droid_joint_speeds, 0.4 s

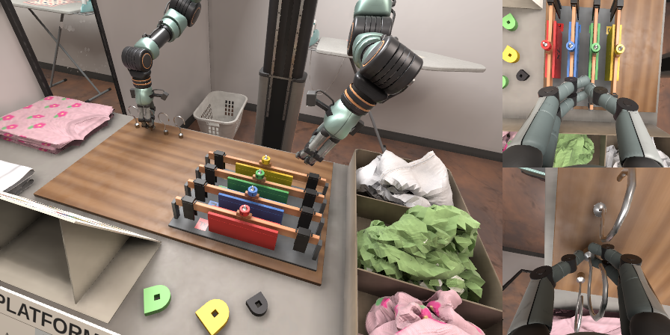R joints -11 27 86 27 -75 -18, 351 -404 862, 1 0 -100, 96 28 1, 5, tips 0 -11 144, 12 11 146, -12 12 146. L joints 33 5 68 30 -100 2, 587 180 1046, 1 -42 -91, -100 0 -1, 0, tips 0 6 144, 12 -3 146, -12 -3 146. Torso joints 937. Base. Camera 1077 178 1397, -74 -18 -64, -29 96 6

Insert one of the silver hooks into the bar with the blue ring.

[0.13, 0.07, 0.25, 0.05, -0.35, 0.29, 1.00, 0.000, -0.004, 0.004, 0.000, 0.004, 0.002, 0.000, 0.006, 0.004, 0.01, 0.00, -0.02, 0.00, 0.01, 0.00, 1.00, 0.000, 0.000, 0.000, 0.000, 0.000, 0.000, 0.000, 0.000, 0.000, 0.000, 0.000, 0.000, 0.000]
